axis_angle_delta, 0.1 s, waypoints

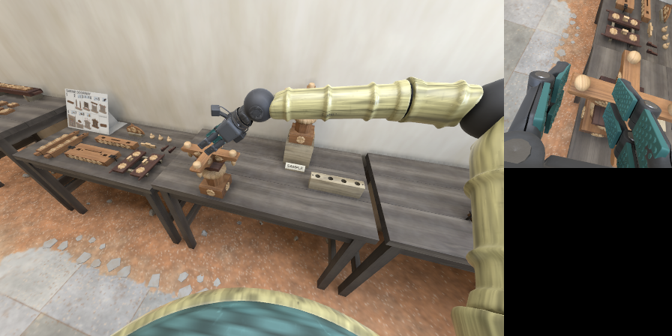R 638 241 362, 9 74 -67, 99 -12 0, 50. Base. Head 9 43. Camera 132 13 735, 73 12 -68, 16 -99 0

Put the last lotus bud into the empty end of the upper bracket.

done
